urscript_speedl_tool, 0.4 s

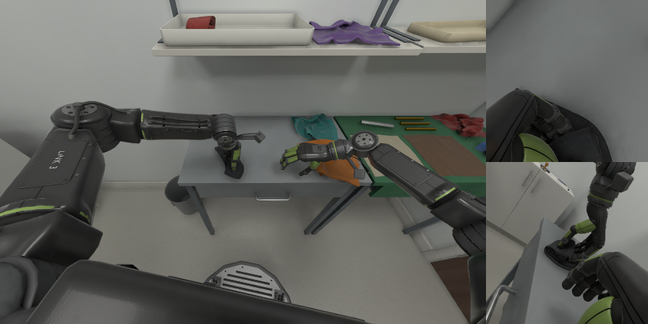R 183 473 359, -37 93 7, -91 -37 16, 62, tips 15 8 124, 21 85 126, 4 85 125, -13 86 121, -28 88 109. L -32 501 404, -3 96 -27, -12 -28 -95, 21, tips 15 -29 124, 21 -65 125, 4 -65 125, -13 -66 122, -28 -67 109. Base. Head 10 50. Camera 1303, 0 77 64, 100 0 0

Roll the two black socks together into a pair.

speedl(in_tool([0.000, 0.000, 0.000, 0.00, 0.00, 0.00]), a=5) # right
rq_move(91) # right
set_thumb([0.000, 0.000, 0.000]) # right
set_index([0.000, 0.000, 0.000]) # right
set_middle([0.000, 0.000, 0.000]) # right
set_ring([0.000, 0.000, 0.000]) # right
set_little([0.000, 0.000, 0.000]) # right
speedl(in_tool([0.001, -0.007, -0.003, 0.36, 0.00, 0.00]), a=5) # left
rq_move(191) # left
set_thumb([0.000, 0.000, 0.000]) # left
set_index([0.000, -0.004, 0.000]) # left
set_middle([0.000, -0.003, 0.000]) # left
set_ring([0.000, -0.003, 0.000]) # left
set_little([0.000, -0.004, 0.000]) # left
set_base([0.000, 0.000, 0.000])
set_head([0.00, 0.00])
